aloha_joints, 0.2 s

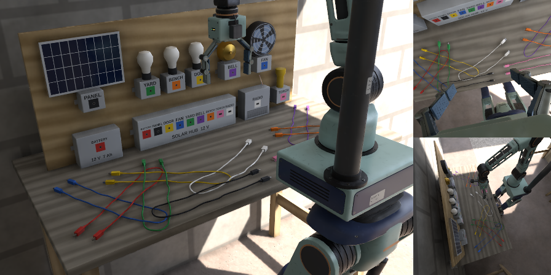R joints -12 7 -3 111 0 62 9, 428 65 296, 0 0 -100, 0 -100 0, 138. Torso joints 405. Base. Camera -566 802 684, 75 -50 -43, -56 -83 -3
[-0.206, 0.125, -0.047, 1.942, 0.007, 1.075, 0.156, 1.00, 0.405, 0.000, 0.000, 0.000]

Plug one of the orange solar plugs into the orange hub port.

[-0.186, 0.132, -0.054, 1.955, 0.008, 1.042, 0.094, 0.95, 0.405, 0.000, 0.000, 0.000]
